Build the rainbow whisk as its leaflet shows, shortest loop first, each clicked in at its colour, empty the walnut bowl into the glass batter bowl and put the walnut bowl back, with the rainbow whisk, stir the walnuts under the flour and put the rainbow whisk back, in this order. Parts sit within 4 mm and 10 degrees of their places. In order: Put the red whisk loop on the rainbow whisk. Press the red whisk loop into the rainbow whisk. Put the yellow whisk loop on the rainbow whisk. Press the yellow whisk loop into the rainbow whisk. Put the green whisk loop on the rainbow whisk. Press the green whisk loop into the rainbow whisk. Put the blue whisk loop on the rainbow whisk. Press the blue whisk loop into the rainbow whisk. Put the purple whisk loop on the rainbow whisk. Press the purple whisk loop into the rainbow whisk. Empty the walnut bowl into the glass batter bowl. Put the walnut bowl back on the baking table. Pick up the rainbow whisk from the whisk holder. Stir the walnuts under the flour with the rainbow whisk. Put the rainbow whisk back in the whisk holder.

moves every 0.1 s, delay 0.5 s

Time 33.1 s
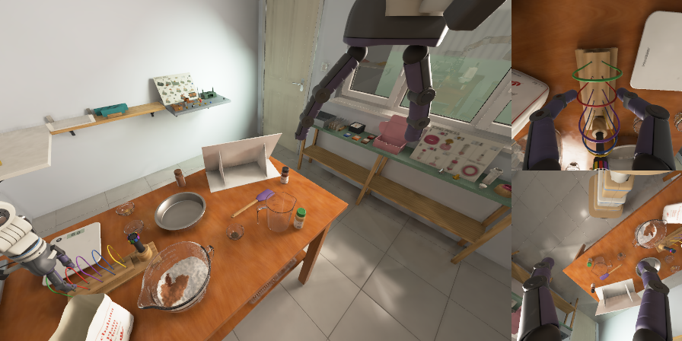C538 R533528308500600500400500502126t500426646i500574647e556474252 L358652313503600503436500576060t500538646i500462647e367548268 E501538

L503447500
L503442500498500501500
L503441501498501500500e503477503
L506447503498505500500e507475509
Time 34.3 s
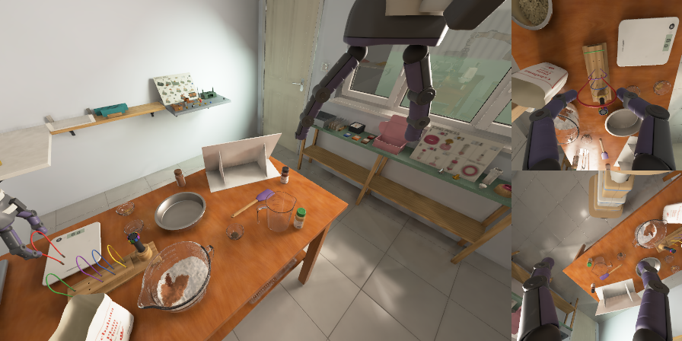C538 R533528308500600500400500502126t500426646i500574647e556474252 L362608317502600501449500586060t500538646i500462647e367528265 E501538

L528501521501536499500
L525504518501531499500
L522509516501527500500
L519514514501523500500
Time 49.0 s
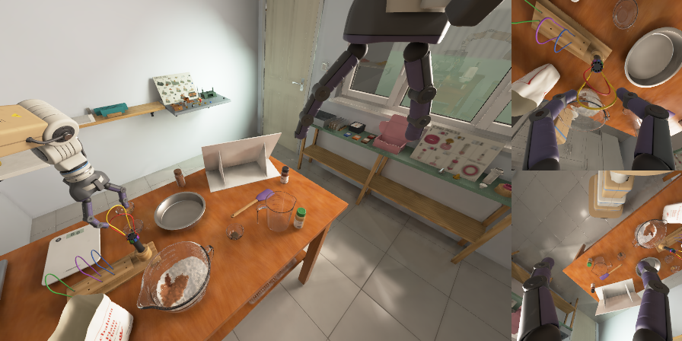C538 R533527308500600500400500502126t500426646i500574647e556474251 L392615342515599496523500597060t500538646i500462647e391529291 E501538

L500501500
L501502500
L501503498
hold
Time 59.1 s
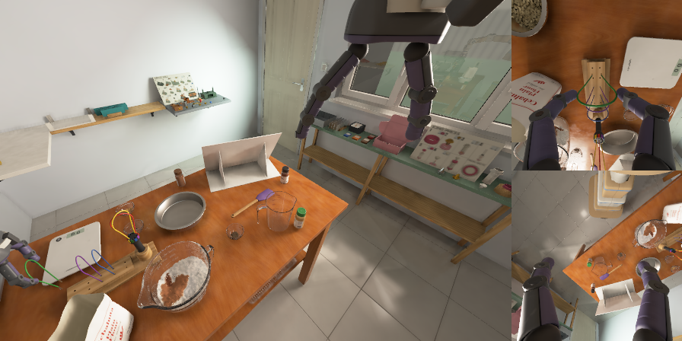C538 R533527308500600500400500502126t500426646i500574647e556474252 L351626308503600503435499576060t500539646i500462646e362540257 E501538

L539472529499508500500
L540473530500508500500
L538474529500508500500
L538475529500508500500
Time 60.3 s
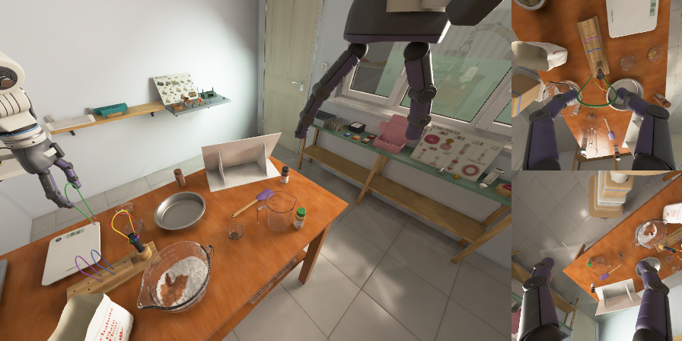C538 R533527308500600500400500502126t500426646i500574647e555474251 L384584336501600500456501590060t500539646i500462646e388509281 E501538

hold
hold
hold
hold
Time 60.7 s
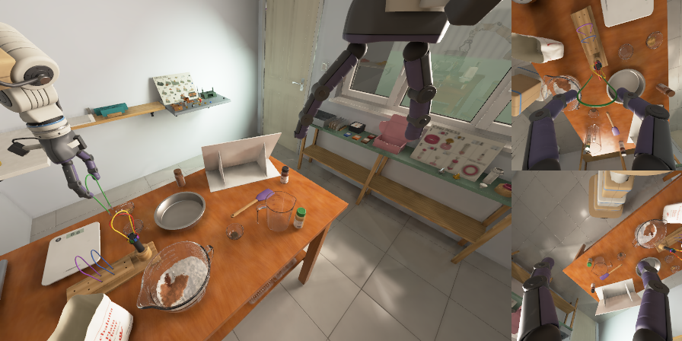C538 R533527308500600500400500502126t500426646i500574647e555474251 L392583342501600499462501592060t500539646i500462646e397509287 E501538

hold
L502499497
hold
hold
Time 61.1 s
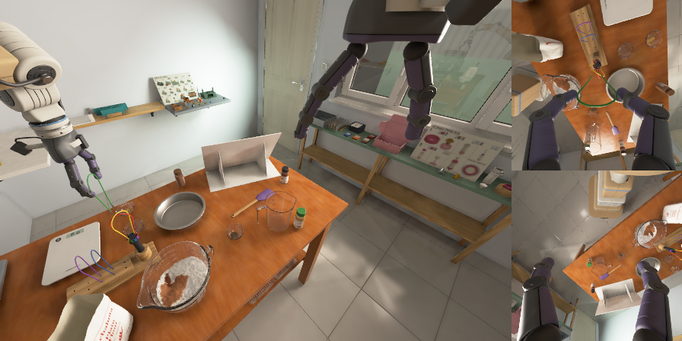C538 R533527307500600500400500502126t500426646i500574647e555474251 L392583342501600500462500592060t500539646i500462646e398509288 E501538

hold
L501504498501501500500
L501510498
L502513498
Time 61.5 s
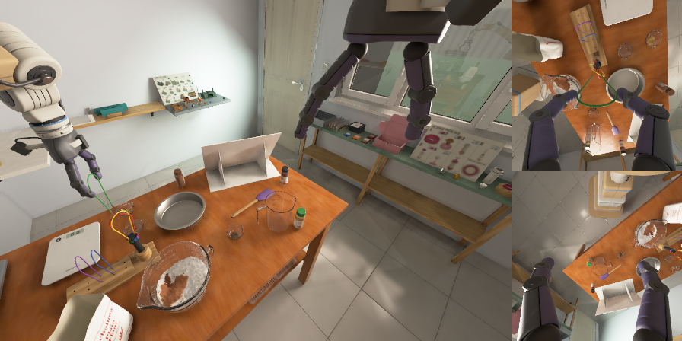C538 R533527308500600500400500502126t500426646i500574647e555474251 L392583342501600500461501592060t500539646i500462646e397509288 E501538

L502514498
L502519498
L501524498
L501529498
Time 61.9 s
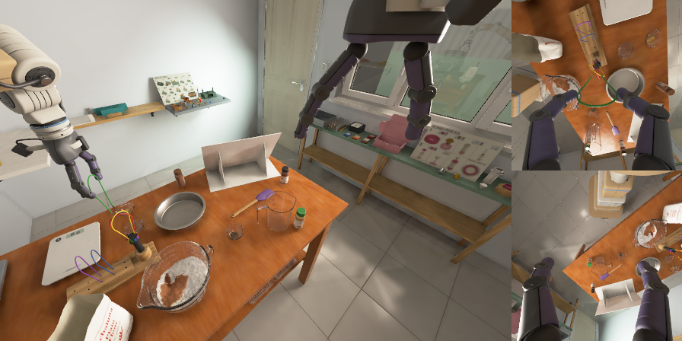C538 R533527308500600500400500502126t500426646i500574647e555474251 L392585342501600501462500593060t500539646i500462646e396509287 E501538

L501534497
L502536498
L502535498
L502529498
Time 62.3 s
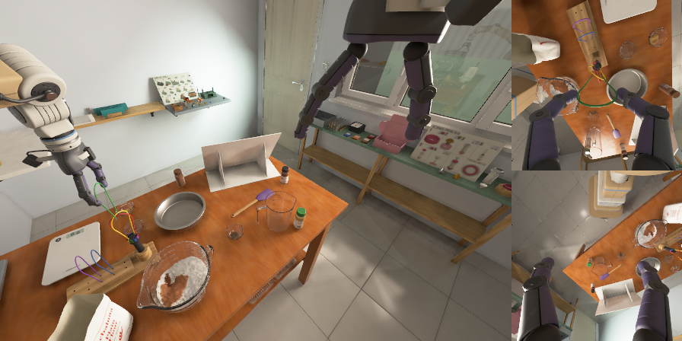C538 R533527308500600500400500502126t500426646i500574647e555474251 L392593342501600500462500593060t500539646i500462646e394513288 E501538

L501520498
L501511498
hold
hold
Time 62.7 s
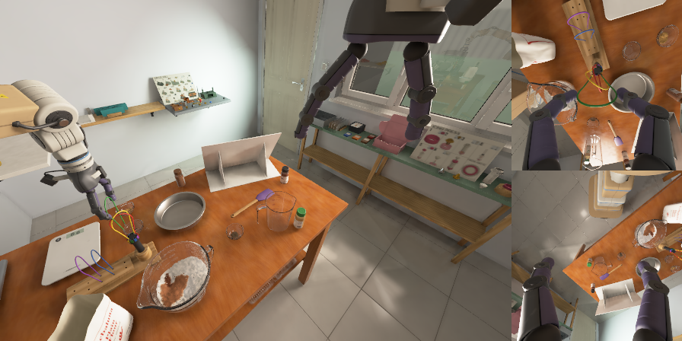C538 R533527308500600500400500502126t500426646i500574647e555474251 L392608342501600500462500593060t500539646i500462646e391520289 E501538

hold
hold
L502500499
L502501499
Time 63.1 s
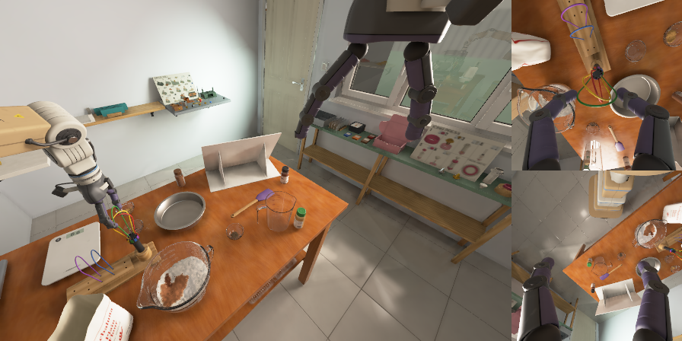C538 R533527308500600500400500502126t500426646i500574647e555474251 L392616342501600500462500593060t500539646i500462646e390526290 E501538

L502502499
L501502498
L501501498
hold
hold
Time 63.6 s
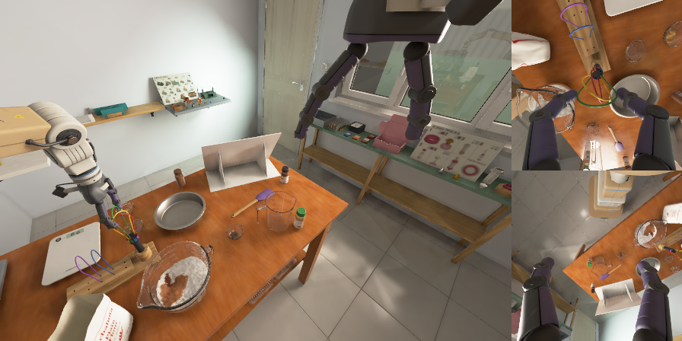C538 R533527308500600500400500502126t500426646i500574647e555474251 L392616343501600500462500593060t500539646i500462646e390526290 E501538

L502500498
L502502498
L501503498e501510503
L501503498t500498500i500502500
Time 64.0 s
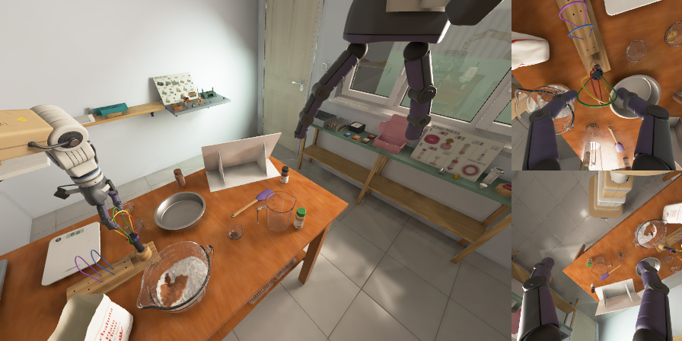C538 R533527308500600500400500502126t500426646i500574647e555474251 L392617343501600501462500593060t500539646i500462646e390527290 E501538

Lt500499500i500501500
Lt500501500i500499500
Lt500503500i500497500
Lt500505500i500495500
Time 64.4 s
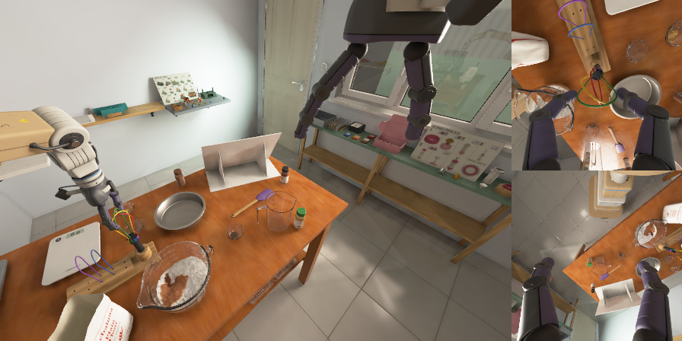C538 R533527308500600500400500502126t500426646i500574647e555474251 L393618343501600501462500593060t500539646i500462646e390528290 E501538

Lt500508500i500492500
Lt500506500i500494500
Lt500503500
L501500498
L501507498
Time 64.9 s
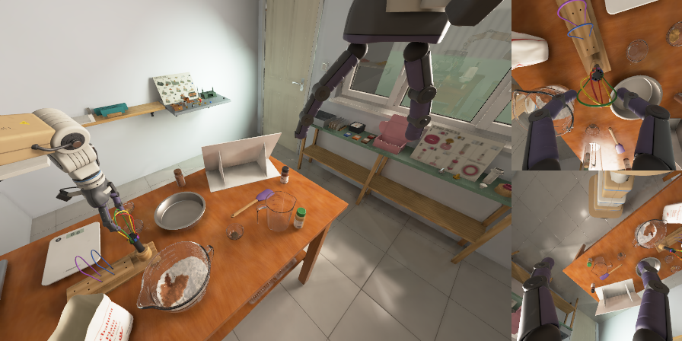C538 R533527308500600500400500502126t500426646i500574647e555474251 L392619343501600501462500593063t500540646i500461646e389530290 E501538

L501516498
L502524498
L501529499499500501500
L501525498
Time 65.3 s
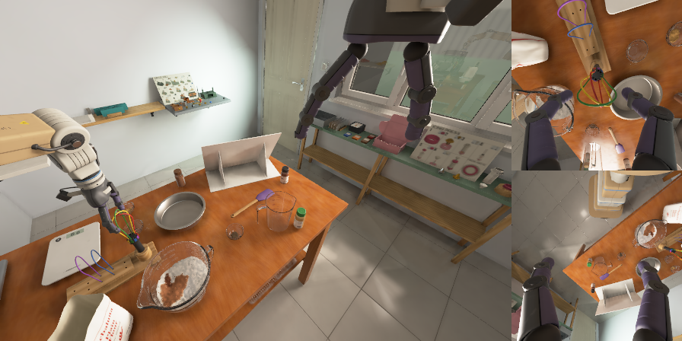C538 R533527308500600500400500502126t500426646i500574647e555474251 L392619343501600501462500593076t500547646i500454646e389530290 E501538

L501519498
L501509498501500500500
L501502498
hold
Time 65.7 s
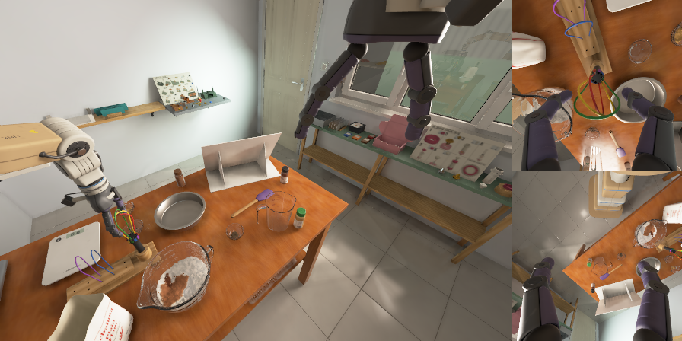C538 R533527308500600500400500502126t500426646i500574647e555474251 L392626343501600500462500593077t500547646i500454646e390534292 E501538

hold
hold
L502500498
L502502498
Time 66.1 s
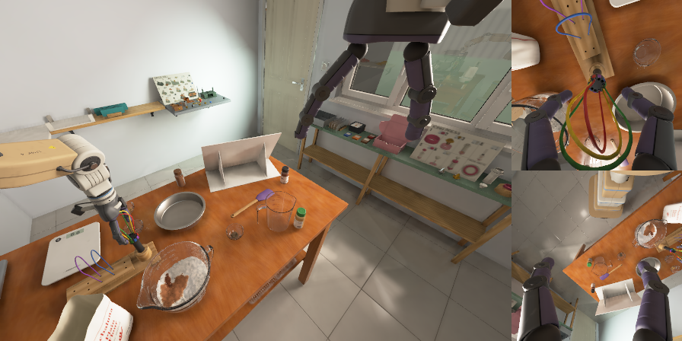C538 R533527308500600500400500502126t500426646i500574647e555474251 L392635342500600499462501593077t500547646i500454646e392539293 E501538

L501503498
L501503498
L501504498
L501506498
L500508498
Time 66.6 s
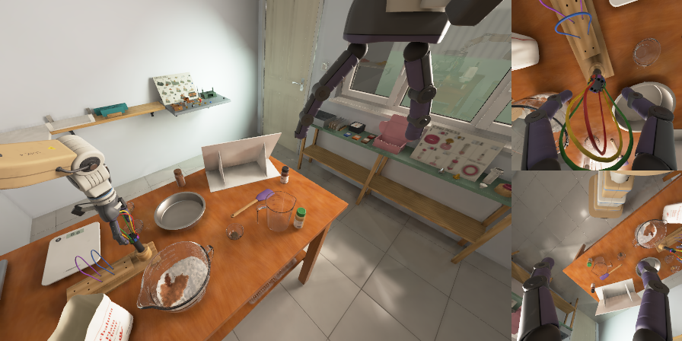C538 R533527308500600500400500502126t500426646i500574647e555474251 L392635343500600500462500593077t500547646i500454646e391539293 E501538

L500509497
hold
L500499499500500500500i500499500
L499499498
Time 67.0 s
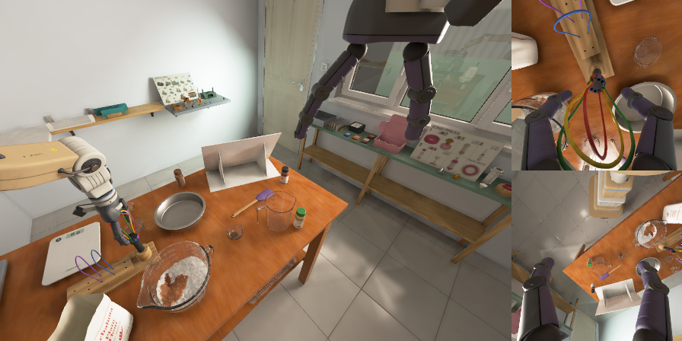C538 R533527308500600500400500502126t500426646i500574647e555474252 L392636343500600500462500593077t500547646i500454646e392540294 E501538

hold
L501500497
hold
hold
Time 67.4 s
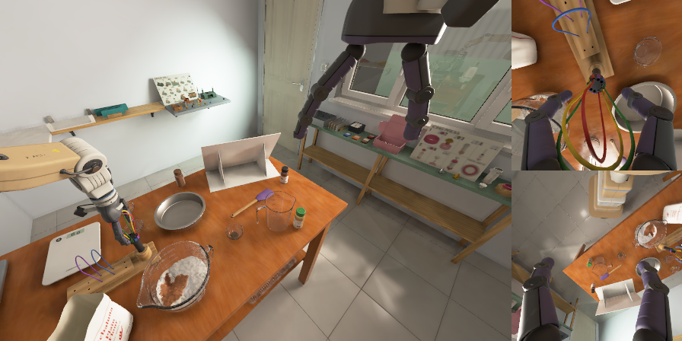C538 R533527308500600500400500502126t500426646i500574647e554474252 L392636344500600500462500593077t500547646i500454646e392541294 E501538

hold
hold
L500491497t500499500i500503500
L501480496500498500500t500498500i500504500e498493497
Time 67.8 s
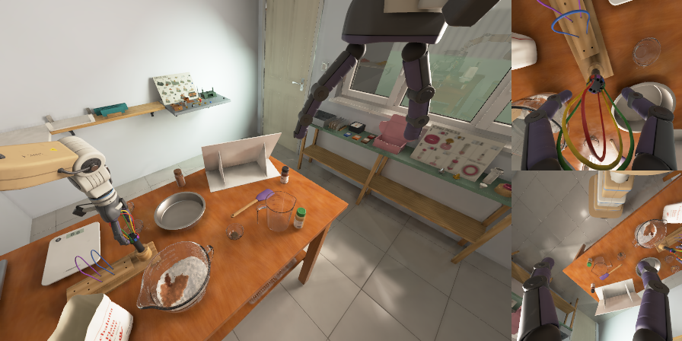C538 R533527308500600500400500502126t500426646i500574647e555474251 L392636343501600500462500593077t500547646i500453646e392540293 E501538

L501465497500497500500i500504500e497486497
L501453497500496500500t500499500i500499500e499478497
L500447496500494500500t500501500e500471496
L497448493499493500500t500501500
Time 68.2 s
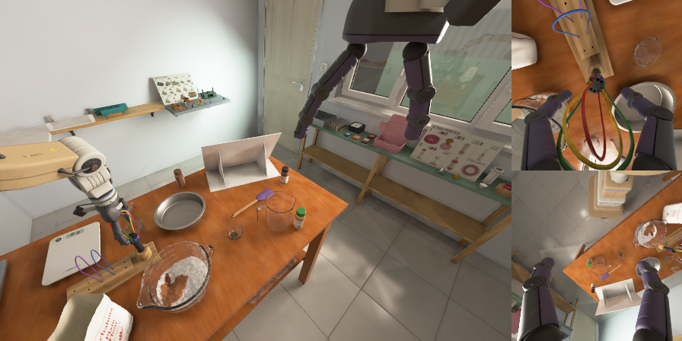C538 R533527308500600500400500502126t500426646i500574647e555474251 L392636343501600500462500593077t500547646i500453646e392540294 E501538

L484460483500490499500
L471477471500486499500
L463496465501485498500
L465512467501487498500
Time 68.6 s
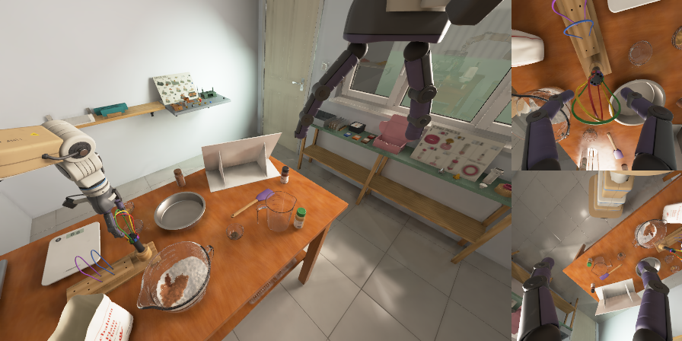C538 R533527308500600500400500502126t500426646i500574647e555474251 L392623343501600501459500591072t500545646i500457646e389534291 E501538

L474529475500491499500
L486541484
L494545491500499500500
L496543493
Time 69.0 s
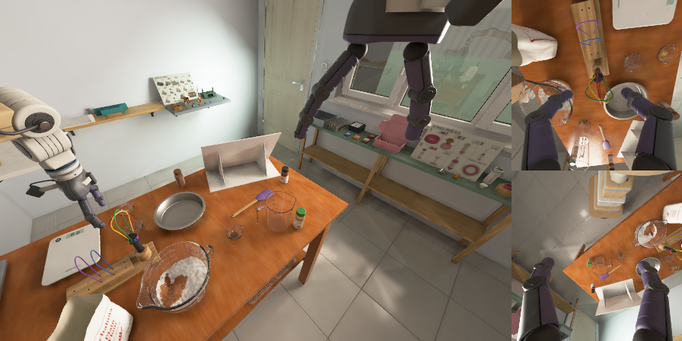C538 R533527308500600500400500502126t500426646i500574647e554474251 L385607336501600501446499584075t500546646i500455646e381525283 E501538

L497534495
L498522496
L500510497
L501502498
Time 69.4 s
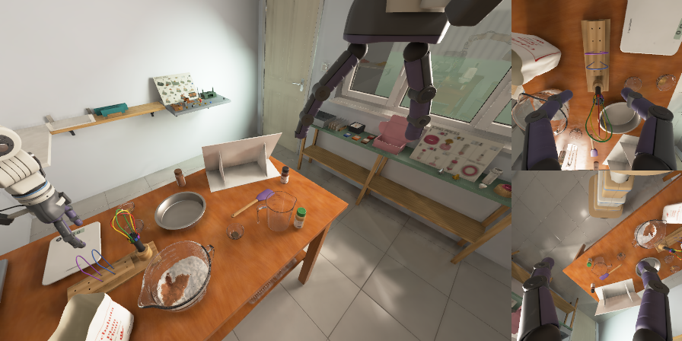C538 R533527308500600500400500502126t500426646i500574647e556474252 L375619327503600502435500576075t500546646i500455646e372532275 E501538

hold
hold
hold
hold
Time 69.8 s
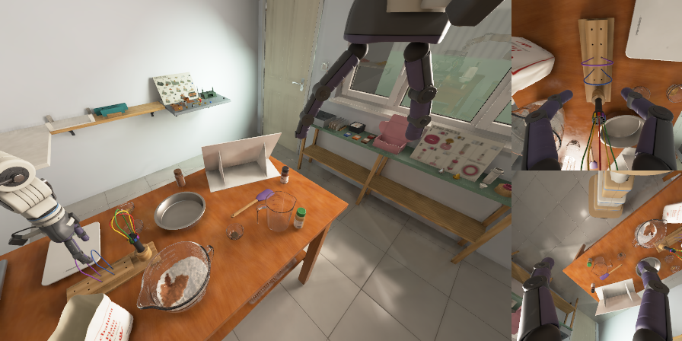C538 R533527308500600500400500502126t500426646i500574647e556474251 L372634325503600502435501576075t500546646i500455646e371539274 E501538

hold
L501497499
hold
hold
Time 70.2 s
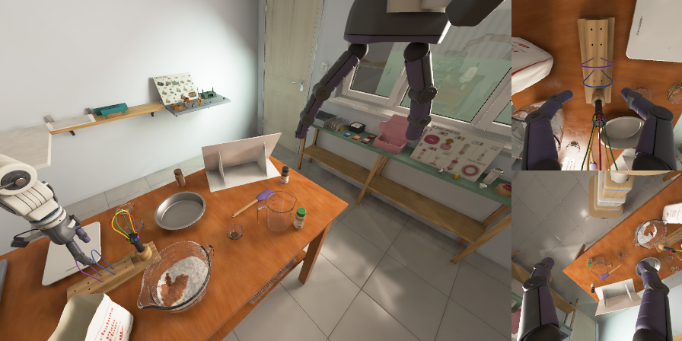C538 R533527308500600500400500502126t500426646i500574647e555474251 L372635325503600502435500576075t500546646i500455646e371540274 E501538

hold
L501506499
L501515499
L501520499
L501521499
L501520499
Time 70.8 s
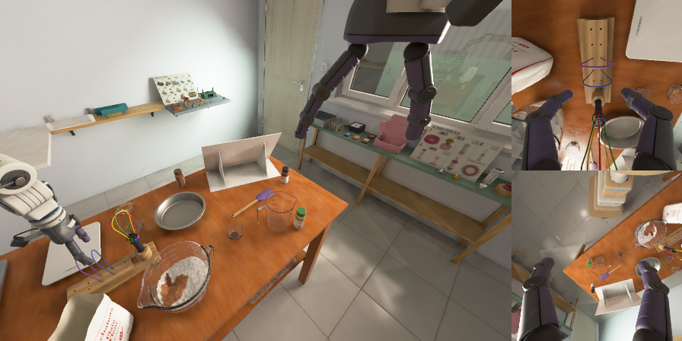C538 R533527308500600500400500502126t500426646i500574647e555474251 L372634325503600503435500576075t500546646i500455646e371539275 E501538

L501516499
L501508498
hold
hold
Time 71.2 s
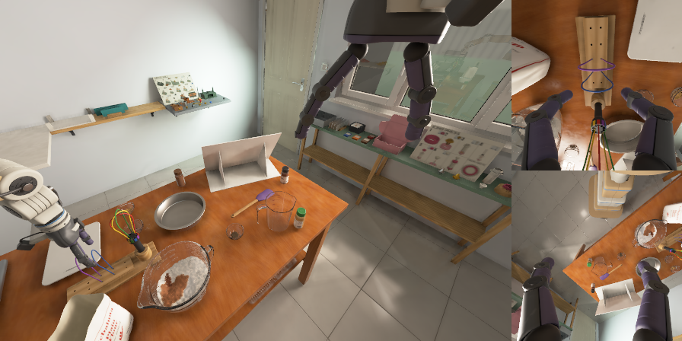C538 R533527308500600500400500502126t500426646i500574647e555474251 L372640325503600502435501576075t500546646i500455646e373542276 E501538

hold
Lt500488500i500512500
hold
Lt500498500i500502500
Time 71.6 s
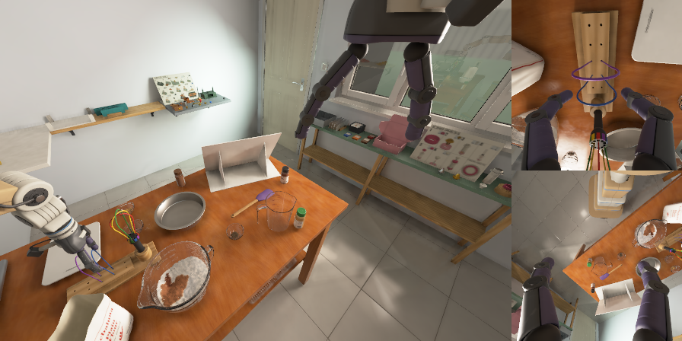C538 R533527308500600500400500502126t500426646i500574647e556474251 L372647325503600502435501576075t500546646i500455646e374546278 E501538

Lt500499500i500503500
hold
Li500505500
hold
